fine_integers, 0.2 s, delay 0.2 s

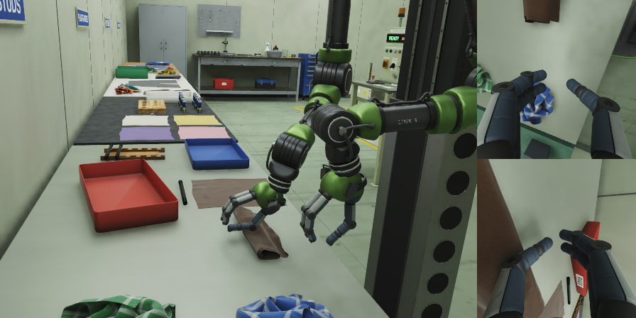R 409 -9 861, 83 0 -56, 56 0 83, 11, tips 0 -14 146, 12 13 147, -12 14 147. L 259 205 922, 31 0 -95, -95 0 -31, 31, tips 0 24 146, 12 -23 146, -12 -23 146. Base. Camera 609 937 1316, -21 -93 -29, -98 21 4
40944,-907,86063,16330,16255,8668,1067,0,-1446,14567,1151,1301,14663,-1152,1361,14665,25906,20547,92210,-20494,20572,-3276,3068,0,2444,14559,1152,-2335,14636,-1151,-2332,14639,0,0,0

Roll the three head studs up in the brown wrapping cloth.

41075,-860,86804,16221,16126,8808,1137,0,-1551,14539,1152,1304,14624,-1151,1395,14630,25947,20540,92202,-20493,20571,-3275,3077,0,2527,14525,1152,-2333,14638,-1151,-2329,14645,-2,14,-1
